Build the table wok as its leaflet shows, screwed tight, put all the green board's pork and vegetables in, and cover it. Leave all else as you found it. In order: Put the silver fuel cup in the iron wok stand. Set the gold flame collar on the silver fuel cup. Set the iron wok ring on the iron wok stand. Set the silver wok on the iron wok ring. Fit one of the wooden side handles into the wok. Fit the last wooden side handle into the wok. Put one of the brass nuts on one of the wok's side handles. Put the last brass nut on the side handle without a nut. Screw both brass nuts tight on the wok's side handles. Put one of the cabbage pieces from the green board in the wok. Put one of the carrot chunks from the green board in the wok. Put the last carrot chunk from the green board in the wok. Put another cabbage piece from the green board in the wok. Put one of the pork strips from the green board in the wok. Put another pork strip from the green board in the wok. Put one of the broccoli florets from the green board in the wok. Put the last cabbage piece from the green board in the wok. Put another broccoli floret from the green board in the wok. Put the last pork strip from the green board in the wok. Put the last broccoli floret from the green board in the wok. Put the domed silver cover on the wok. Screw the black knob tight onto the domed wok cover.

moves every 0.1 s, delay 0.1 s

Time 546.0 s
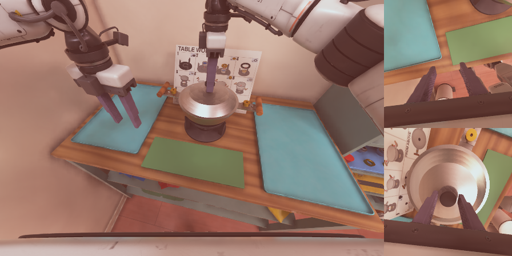C550 R515568357500600500506500400049e562518300 L449575317500600500596500471058e386517278 E500550

R500500500500441500500
R500500500499441500500
R500500500499441500500
R499500500500441500500
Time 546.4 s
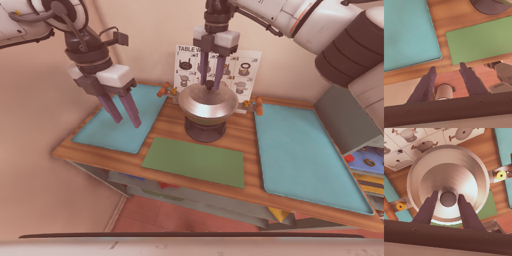C550 R515568357500600500581500441049e562518301 L449575317500600500596500471058e386517278 E500550

R500500500500441500500
R500500500500441500500
R500500500500450500500
R500500500500473500500
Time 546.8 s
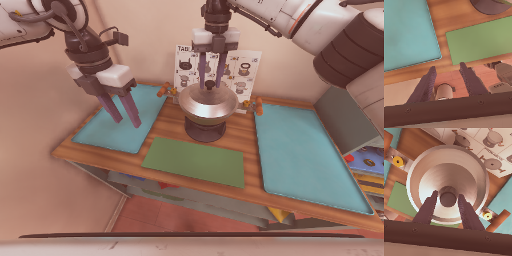C550 R515568357500600500597500526049e562519301 L449575317500600500596500471058e386517278 E500550

R500500500500492500500
hold
hold
R500500500500500500460
R500500500500500500460
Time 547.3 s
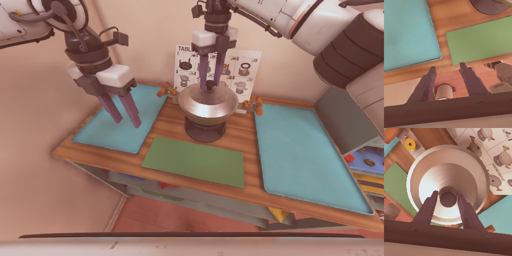C550 R515568357500600500587500549049e562519301 L449575317500600500596500471058e386517278 E500550

R500500500500500500460
R500500500500500500460
R500500500500500500490
R500500500500500500490
R500500500500509500490
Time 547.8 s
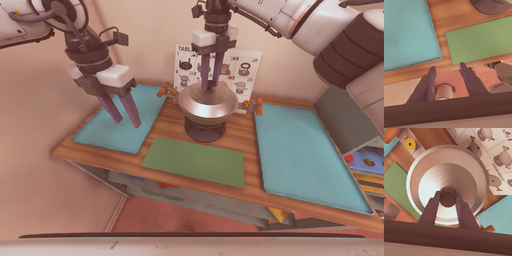C550 R515568357500600500587500549037e562519301 L449575317500600500596500471058e386517278 E500550

R500500500500532500500
R500500500500551500500
R500500500500558500500
R500500500500559500500
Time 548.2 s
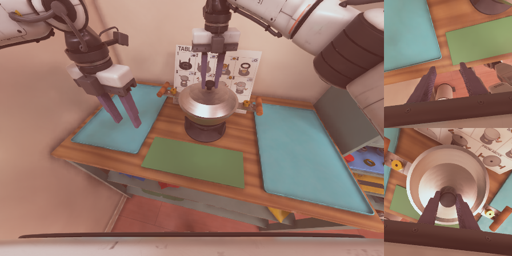C550 R515568357500600500600500497037e562519301 L449575317500600500596500471058e386517278 E500550

R501500500500560500500
R501500500500560500500
R501500500500559500500
R501500500500559500500
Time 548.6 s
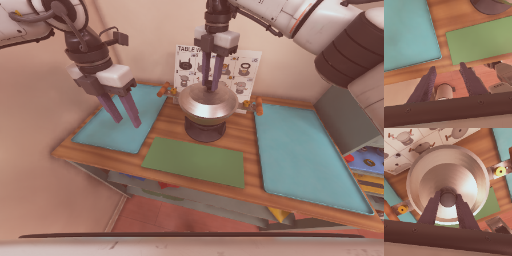C550 R516568357500600500560500420037e562518301 L449575317500600500596500471058e386517278 E500550

R501500500500559500500
R500500499500559499500
R500500499500560499500
R500500499500560500500
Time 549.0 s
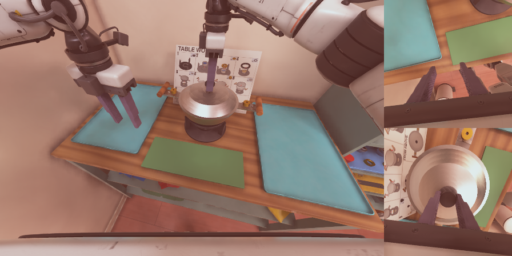C550 R516569357500600500476500403037e562518300 L449575317500600500596500471058e386517278 E500550

R500500500500559500500
R500500500500559500500
R500500500501559500500
R500500500500559500500
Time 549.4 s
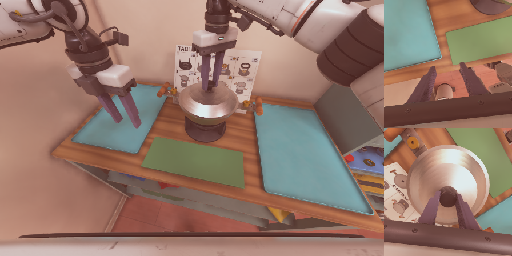C550 R516569357500600500410500457037e562517300 L449575317500600500596500471058e386517278 E500550

R500500500500559500500
R499500500500559499500
R499500500500560500500
R500500500500560500500
